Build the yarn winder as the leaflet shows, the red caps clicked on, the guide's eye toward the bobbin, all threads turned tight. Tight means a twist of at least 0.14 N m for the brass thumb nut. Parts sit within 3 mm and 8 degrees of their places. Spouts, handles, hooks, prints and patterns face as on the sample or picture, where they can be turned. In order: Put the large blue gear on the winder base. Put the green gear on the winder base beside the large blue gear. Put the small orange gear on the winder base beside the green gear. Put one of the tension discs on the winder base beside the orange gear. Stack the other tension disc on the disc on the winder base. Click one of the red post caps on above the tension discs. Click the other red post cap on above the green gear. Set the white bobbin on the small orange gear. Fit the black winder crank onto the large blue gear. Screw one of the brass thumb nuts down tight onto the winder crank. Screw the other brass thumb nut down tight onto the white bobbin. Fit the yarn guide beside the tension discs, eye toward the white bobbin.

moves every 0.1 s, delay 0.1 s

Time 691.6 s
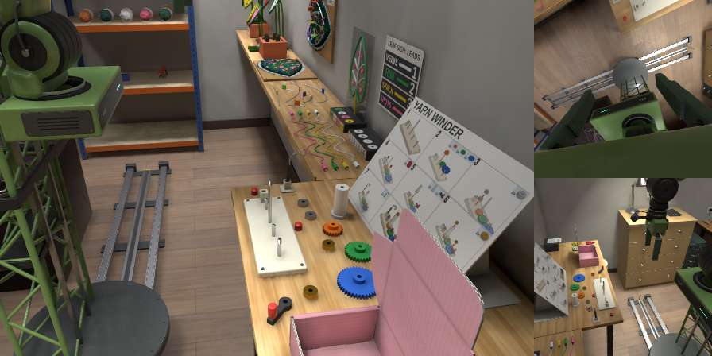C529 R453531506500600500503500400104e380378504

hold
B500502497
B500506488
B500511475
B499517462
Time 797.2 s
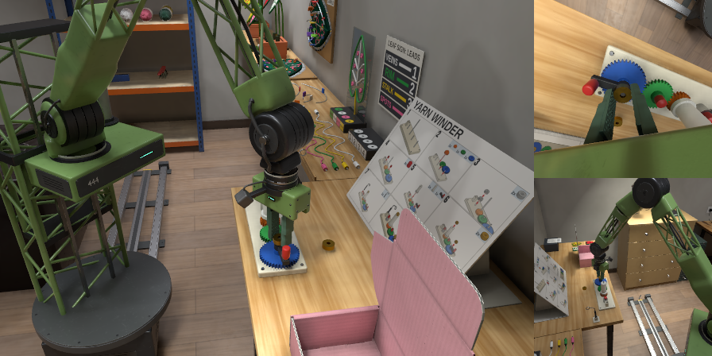C529 R507634426500600500435500576025e451479469

R500501500500539500500
R500501500500540500500
R500501500500540500500
R500501500500540500500
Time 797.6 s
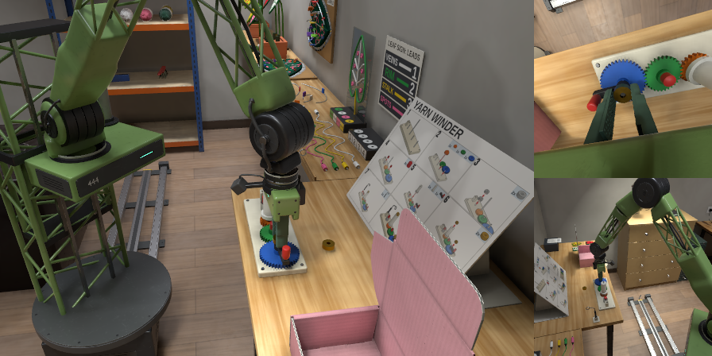C529 R507634426500600500489500599025e451479469

R500501500500539500500
R500501500500530500500
R500501500500515500500
hold
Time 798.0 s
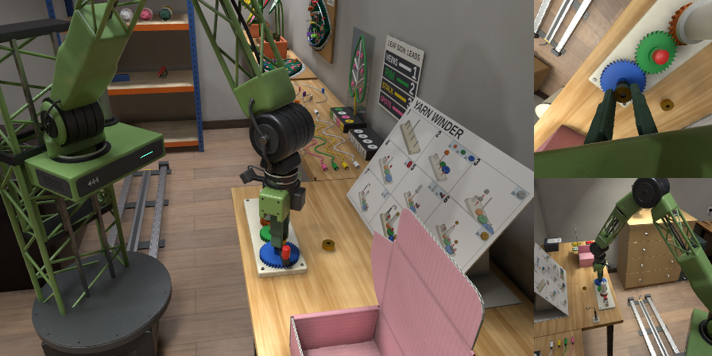C529 R507634426500600500538500593025e451479469

hold
R500501500500499500510
hold
hold
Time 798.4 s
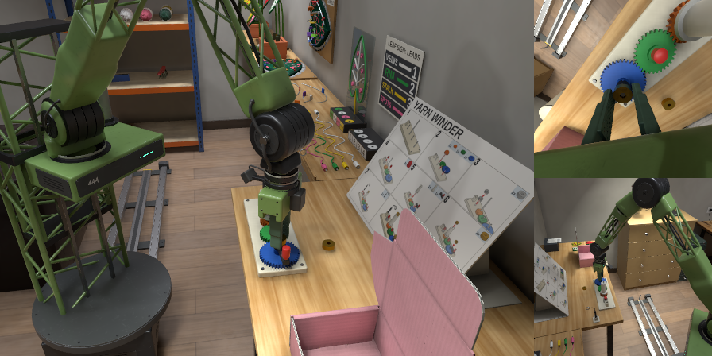C529 R507635426500600500539500592034e451480469

hold
R500499500500497500500
R500500500500483500500
R500500500500468500500
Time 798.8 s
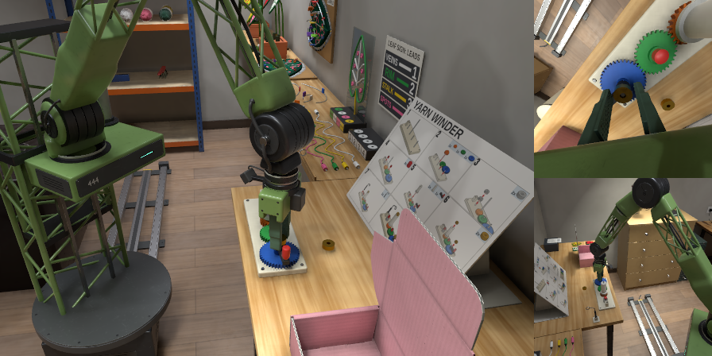C529 R507634426500600500528500596035e451479469

R500500500500462500500
R500500500500461500500
R500500500500460500500
R500500500500460500500
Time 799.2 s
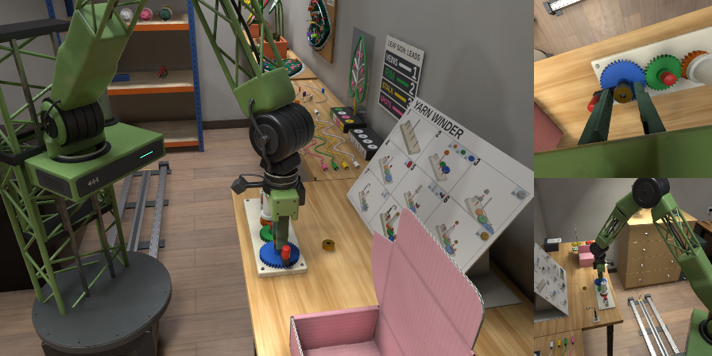C529 R507635426500600500477500597035e451479469

R500500500500460500500
R500500500501460500500
R500500500501460500500
R499500500500460500500
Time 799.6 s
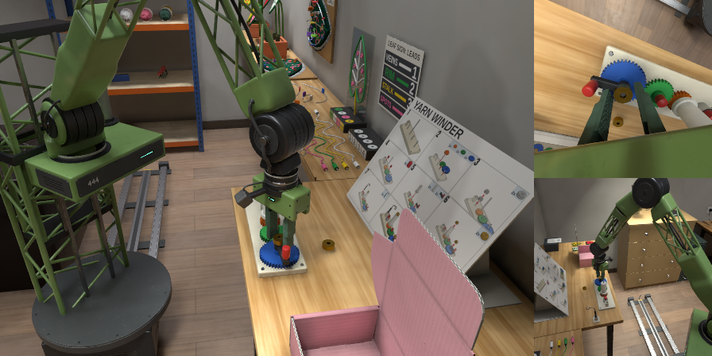C529 R507635426500600500425500567035e451480469

R500500500500460500500
R500500500500461500500
R500500500500461500500
R500500501500460500500
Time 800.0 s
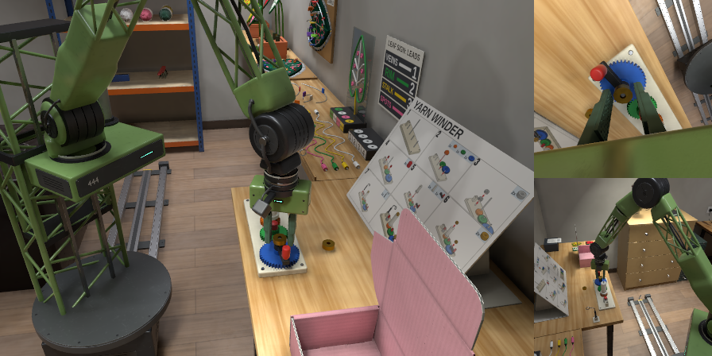C529 R507635425500600500401500513035e451480469

R500500500500460500500
R500500500500460500500
R500500500500460500500
R500500500500460500500
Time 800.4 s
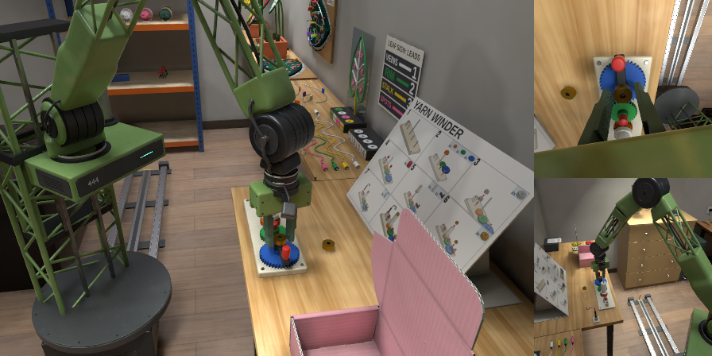C529 R507635426500600500415500447035e451480469

R500500500500460500500
R500500500500462500500
R500500500500472500500
R500500500500482500500
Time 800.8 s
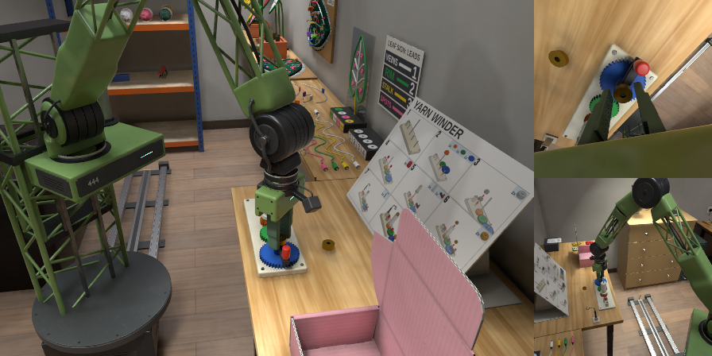C529 R507635426500600500451500413035e451480469

R500500500500491500500
hold
hold
R500500500500501500482
hold
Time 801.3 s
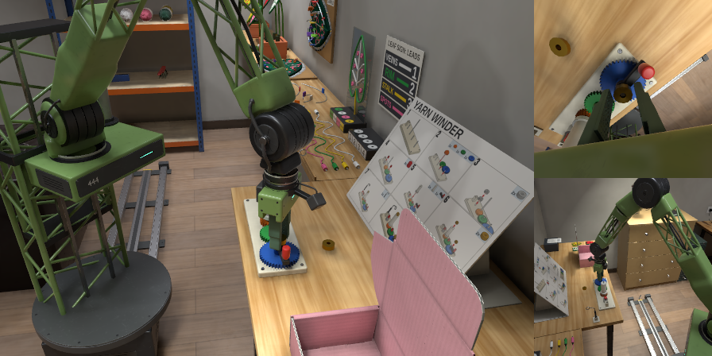C529 R507635426500600500462500408035e451479469

R500500500500500500500
hold
hold
hold
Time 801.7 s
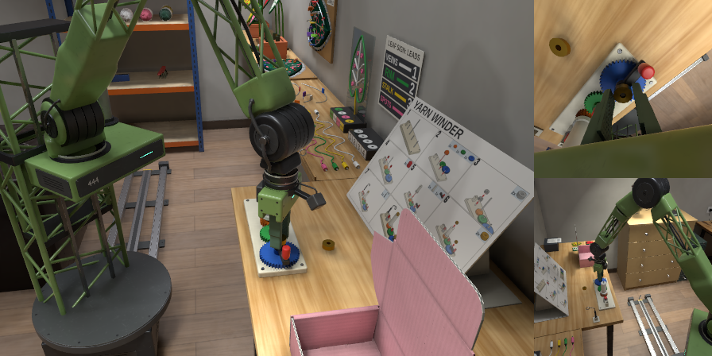C529 R507635426500600500461500408026e451479469

hold
hold
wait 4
R500500500500515500500
R500500500500530500500
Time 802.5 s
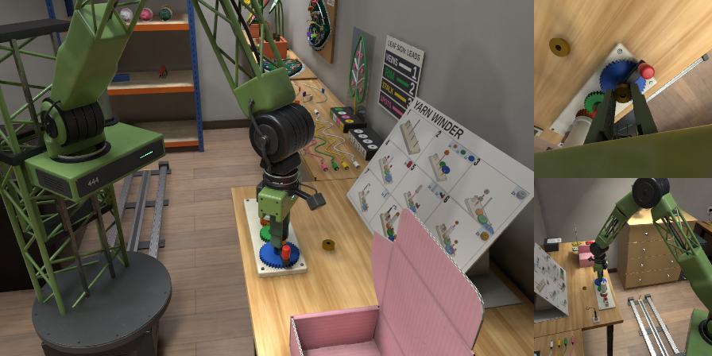C529 R507635426500600500459500409025e451480469

R500500500500535500500
R500500500500535500500
R500500500500536500500
R500500500500534500500
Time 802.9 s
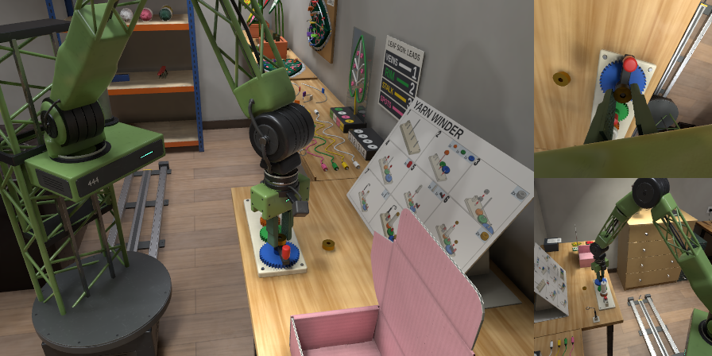C529 R507635426500600500418500442025e451480469

R500500500500525500500
R500500500500517500500
R500500500500513500500
R500500500500511500500
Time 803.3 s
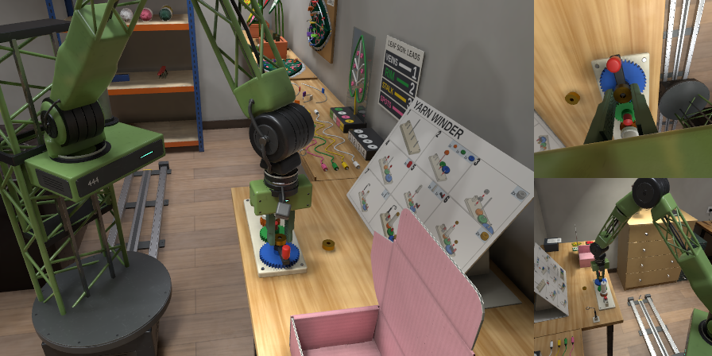C529 R507635426500600500403500474025e451480469

R500500500500511500500
R500500500500513500500
R500500500500522500500
R500500500500529500500
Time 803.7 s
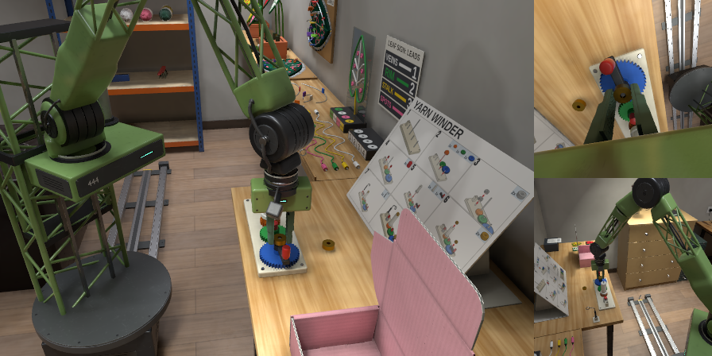C529 R507635426500600500400500500025e451480469

R500500500500525500500
R500500500500517500500
R500500500500512500500
R500500500500511500500
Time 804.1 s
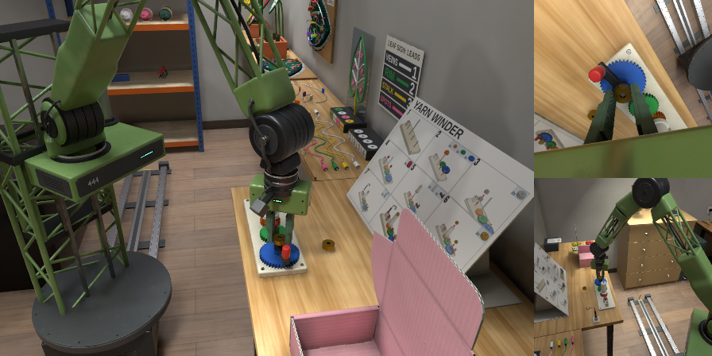C529 R507635426500600500404500528025e451480469

R500500500500512500500
R500500500500512500500
R500500500500513500500
R500500500500515500500
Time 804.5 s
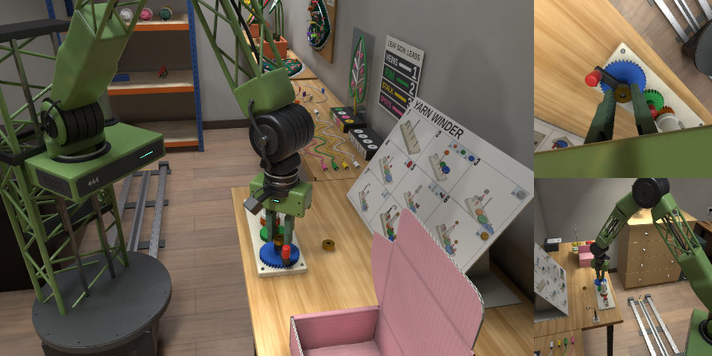C529 R507635426500600500410500544025e451480469

R500500500500515500500
R500500500500515500500
R500500500500515500500
R500500500500515500500
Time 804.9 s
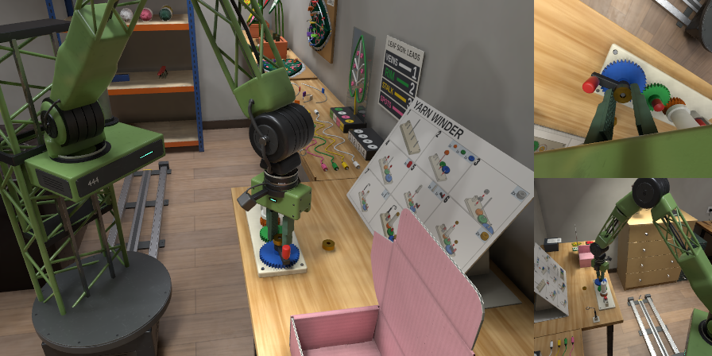C529 R507635426500600500425500566025e451480469

R500500500500515500500
R500500500500515500500
R500500500500512500500
R500500500500508500500
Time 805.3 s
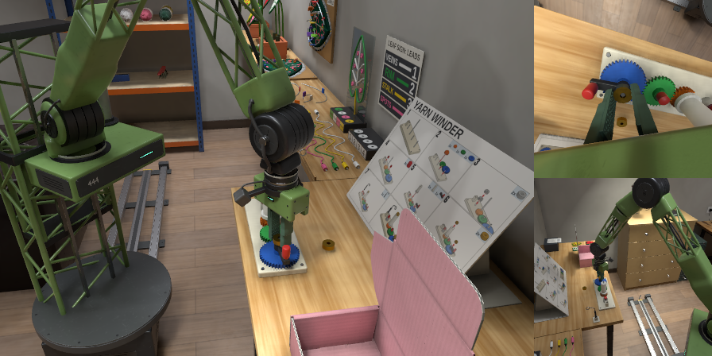C529 R507635426500600500438500579025e451480469

R499500500500506500500
R499500500500505500500
R500500500500505500500
R500500500500506500500
